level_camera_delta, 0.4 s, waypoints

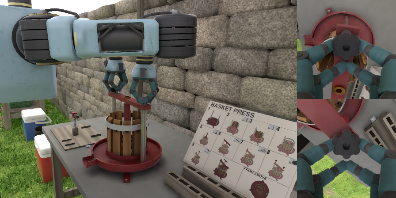R -13 187 797, 0 100 0, 99 0 -11, 25, tips 19 -20 129, 19 21 130, -19 5 124, -19 -5 125. L -144 188 1012, 0 100 -1, 74 0 67, 26, tips 19 21 130, 19 -21 131, -19 -5 125, -19 5 125. Base. Camera 493, 1 22 98, 100 -3 0

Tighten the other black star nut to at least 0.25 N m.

R486500512501625500485t500528486i500457472m500477483r500522483 L482500496500624500485t500475489i500539477m500520487r500480487 B500500500
